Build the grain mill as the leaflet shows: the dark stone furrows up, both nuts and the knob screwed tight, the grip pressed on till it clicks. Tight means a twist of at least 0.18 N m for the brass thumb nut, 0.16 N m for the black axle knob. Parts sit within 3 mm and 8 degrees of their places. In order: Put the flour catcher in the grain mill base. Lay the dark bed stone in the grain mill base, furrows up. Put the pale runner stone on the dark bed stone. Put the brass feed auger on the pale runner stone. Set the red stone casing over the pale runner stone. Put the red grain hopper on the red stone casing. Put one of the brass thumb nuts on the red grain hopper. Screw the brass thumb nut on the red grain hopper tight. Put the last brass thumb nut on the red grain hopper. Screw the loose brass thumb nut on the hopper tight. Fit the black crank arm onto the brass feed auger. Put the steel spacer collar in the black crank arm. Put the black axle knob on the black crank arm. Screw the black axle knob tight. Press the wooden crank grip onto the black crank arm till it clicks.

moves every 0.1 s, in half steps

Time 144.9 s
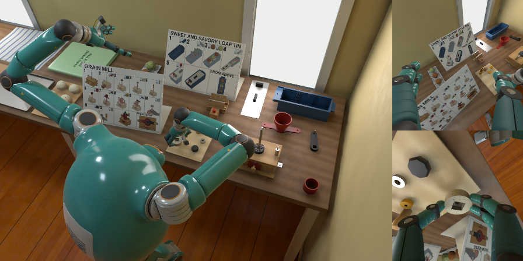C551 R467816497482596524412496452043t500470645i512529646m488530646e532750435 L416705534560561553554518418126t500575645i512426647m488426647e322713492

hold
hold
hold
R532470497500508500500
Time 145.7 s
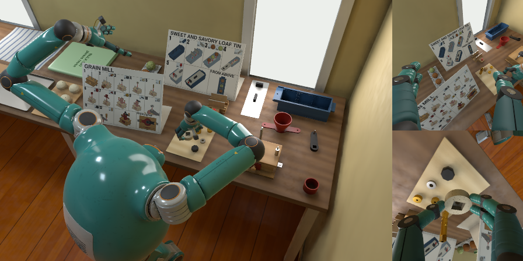C551 R480804496485596525407496462043t500470645i512529646m488530646e539742426 L416705534560561552554518418126t500575645i512426647m488426647e322713492

R577438494498518500500
R579440492500516500500
R581440492500516498500
R581440490500516498500
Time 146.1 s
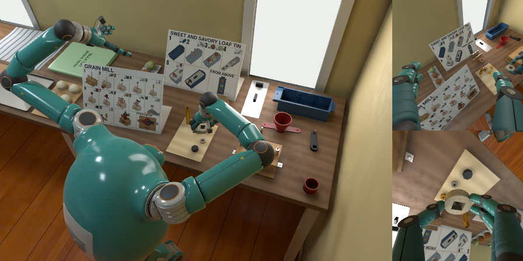C551 R497791495489596527403495475043t500470645i512529646m488530646e545735416 L416705534560561552554518418126t500575645i512426647m488426647e322713492

R579442490500514500500
R582446488498514500500
R584446487500514500500
R584448483500514500500
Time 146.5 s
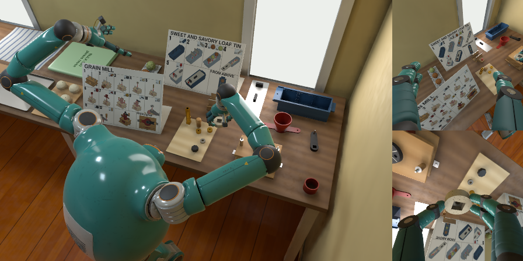C551 R517777492492596528401496487043t500470645i512529646m488530646e548729406 L416705534560561552554518418126t500575645i512426647m488426647e322713492

R586450481500512500500
R585454477500510500500
R587460475500510498500
R589468471500510498500
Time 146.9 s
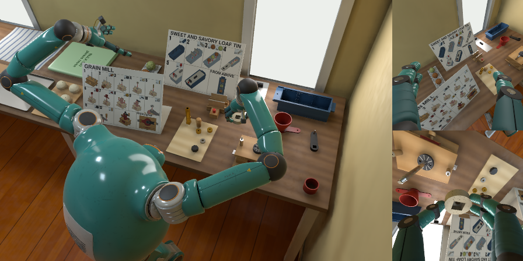C551 R536767487494596528400496495043t500470645i512529646m488530646e550726398 L416705534560561552554518418126t500575645i512426647m488426647e322713492

R592480469500510500500e506490462
R594492466500510500500
R588498469500508500500
R554502480500506500500
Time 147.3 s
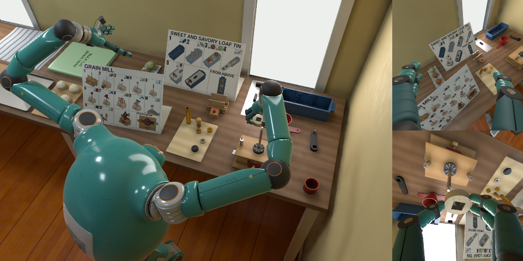C551 R556764479496596529400495502043t500470645i512529646m488530646e552725391 L416705534560561552554518418126t500575645i512426647m488426647e322713492

hold
hold
hold
hold
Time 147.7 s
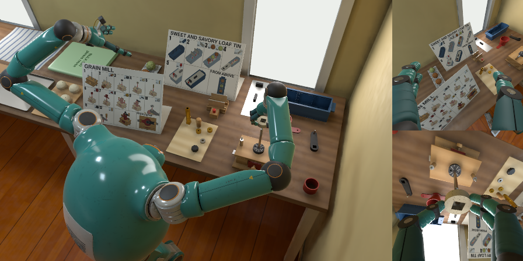C551 R558764479497596529400495503043t500470645i512529646m488530646e552726390 L416705534560561553554518418126t500575645i512426647m488426647e322713492

hold
R500514500
R500528498
R502526496
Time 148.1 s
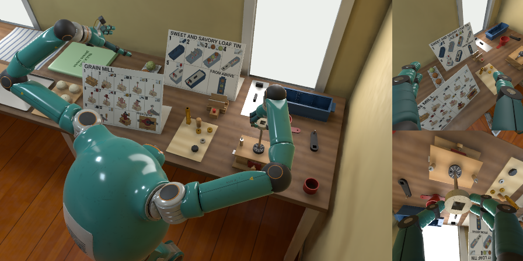C551 R559768478497596529400496503043t500470645i512529646m488530646e552727389 L416705534560561552554518418126t500575645i512426647m488426647e322713492

R502516498
R500512500
R498512500
R498508500
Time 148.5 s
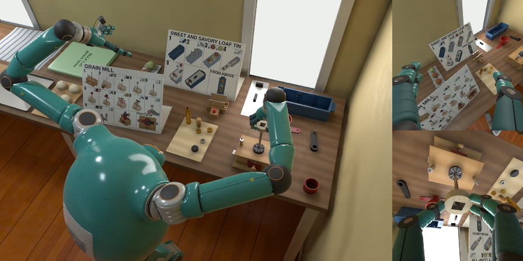C551 R559771478497596529400496503043t500470645i512529646m488530646e553728389 L416705534560561552554518418126t500575645i512426647m488426647e322713492

hold
hold
hold
R500508500
R500516500
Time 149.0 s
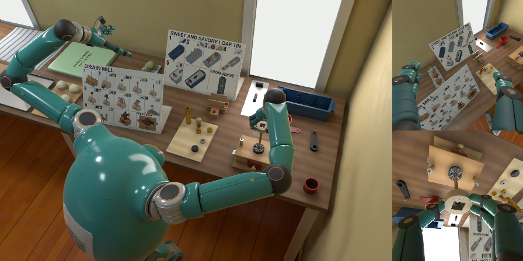C551 R559772478497596529400496503043t500470645i512529646m488530646e553729389 L416705534560561553554518418126t500575645i512426647m488426647e322713492

R500520500
R500520500502500498500
R500534498506500499500
R500548498510500501500
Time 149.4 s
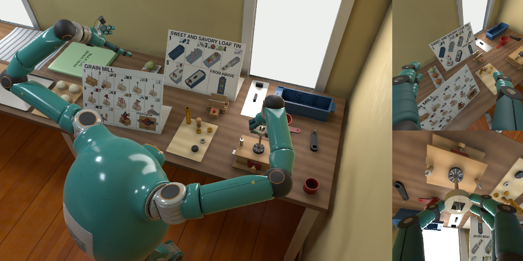C551 R559779478497595532400496503043t500470645i512529646m488530646e553731387 L416705534560561552554518418126t500575645i512426647m488426647e322713492

R500556498512500501500
R500556498512500499500
R498558498510500499500
R500560500508500499500
